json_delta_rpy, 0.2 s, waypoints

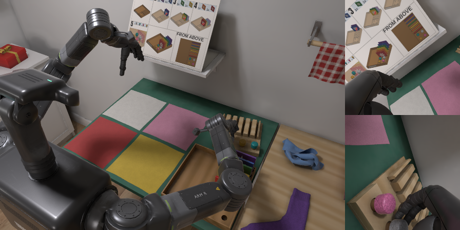R 683 -252 50, 16 -41 -90, 93 37 -1, 23, tips 15 26 124, 23 65 125, 6 63 125, -9 41 57, -21 41 52. L 514 117 423, 0 0 -100, -100 0 0, 96, tips 15 12 123, 21 -106 124, 4 -106 125, -13 -107 122, -28 -104 102. Base. Camera -153 -475 956, 63 40 -67, 51 -86 -3

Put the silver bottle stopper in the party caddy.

{"right": {"position": {"x": 0.0, "y": -0.2, "z": 12.6}, "rotation": {"roll": -0.3, "pitch": -0.5, "yaw": 0.0}, "grip": 0.09, "thumb": {"thumb_x": 0.9, "thumb_y": 10.9, "thumb_z": -2.0}, "index": {"index_x": -0.6, "index_y": -4.5, "index_z": -1.1}, "middle": {"middle_x": 0.6, "middle_y": -6.1, "middle_z": -1.8}, "ring": {"ring_x": 0.0, "ring_y": 0.1, "ring_z": -0.3}, "little": {"little_x": 0.0, "little_y": 0.8, "little_z": -1.7}}, "left": {"position": {"x": -0.2, "y": -0.7, "z": 0.2}, "rotation": {"roll": -0.1, "pitch": 0.1, "yaw": 0.0}}, "base": {"forward": 0.3, "left": 0.0, "turn_left": 0.0}}
